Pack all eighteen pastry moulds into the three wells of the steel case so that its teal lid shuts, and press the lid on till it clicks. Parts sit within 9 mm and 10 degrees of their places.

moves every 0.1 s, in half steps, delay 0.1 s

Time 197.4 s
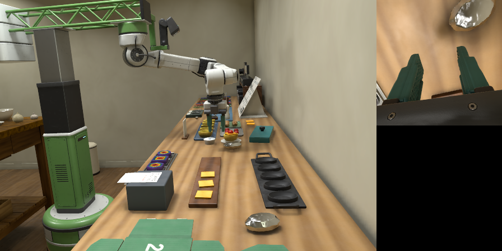C512 R530575578502600510597500478047e524505654

R583494571498504500500
R581494573496504500500e484484548
R581494573
R583496573496504500500
R583500571496504500500
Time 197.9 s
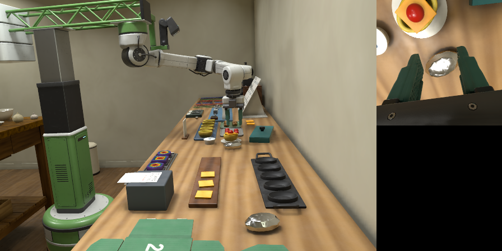C512 R552573598502600507597500474047e519502669

R583500573496504500500
R583502571498504500500
R581506573498504500500e498496504
R581510571496504500500e504496496
R581516571496504500500e507508485
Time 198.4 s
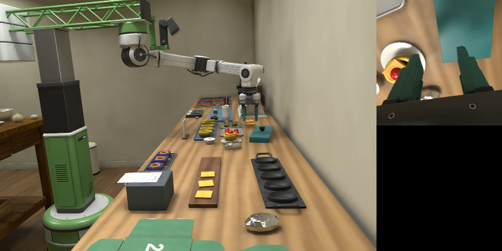C512 R575574617500600504596501470047e517502673

R576526566498504500500e510518473
R554532545498504498500e508520475
R530534525498504498500e504518482
R511522511
R504508502
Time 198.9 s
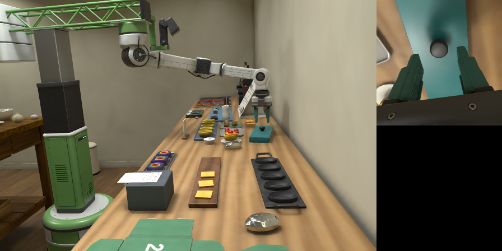C512 R591581632500600500594500467047e519505668

hold
hold
hold
hold
R496520500
R494540501
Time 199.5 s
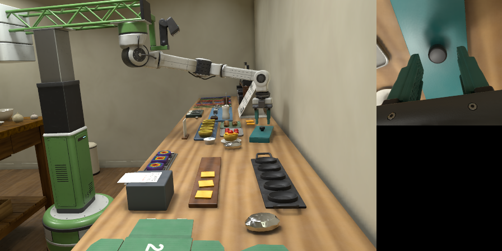C512 R592582632500600500594500467047e519506667

R496544500
R500534500498500500500
R500520500
R498506500
hold
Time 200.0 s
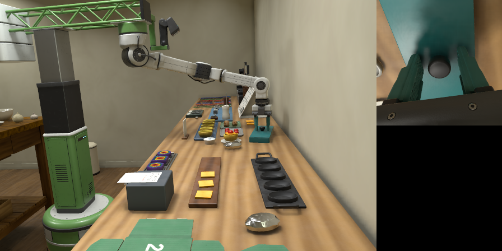C512 R591591632500600500594500467047e518511666

R500498500500500500471
hold
hold
hold
hold
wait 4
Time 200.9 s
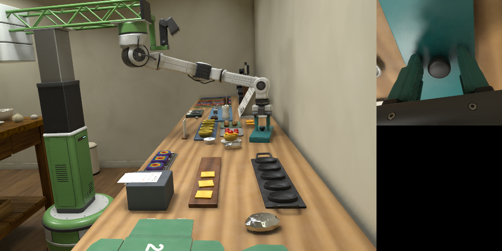C512 R591591632500600500594500467045e518511666

hold
hold
hold
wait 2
R498470498
R492440495
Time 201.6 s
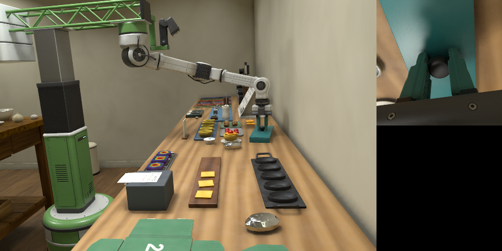C512 R591591632500600500594500467027e518511666

R474420482500498500500e497454534
R453418464
R433428450500496500500
R418444441
R412462436500496502500
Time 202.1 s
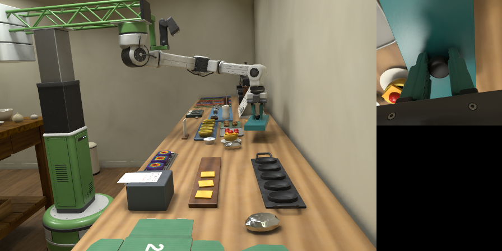C512 R582573625501600500595499469027e516502675

R410472434500496502500e495486512
R410480432500496502500e500492502
R407486430500496502500e502496498
R407492428498496502500e505500492
R407496430500496500500
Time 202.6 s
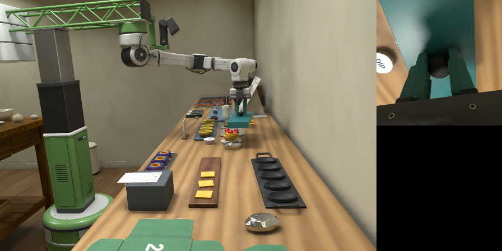C512 R558566608500600500596500472027e515499678

R407498430500496500500
R405500430500496502500
R408504432500496502500
R408506432498496500500e520512452
R408508432498496500500e521512444
